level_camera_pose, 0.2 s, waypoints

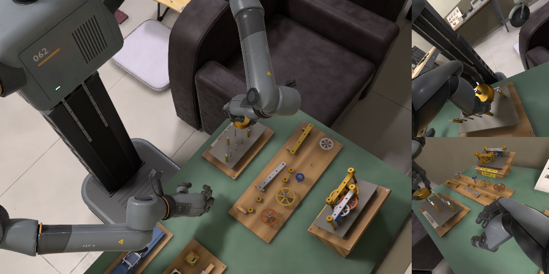R -102 1095 421, 7 74 67, 95 16 -28, 30, tips 17 23 123, 26 70 125, 6 70 125, -15 71 121. L 38 1058 629, -4 100 4, 90 6 -44, 41, tips 17 -17 124, 26 -74 125, 6 -75 124, -13 -42 57. Base. Camera 1158, -6 88 47, 100 7 0
R475774355507574567595516472030t500500500i500500500m500500500r500500500 L509765407496600504590506456041t500500500i500500500m500500500r500500500 B500500500

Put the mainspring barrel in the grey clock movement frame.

R475774355507574567595516473030m500499500 L509765407494600502589506456026t501488498i499506499m500506499r500501501
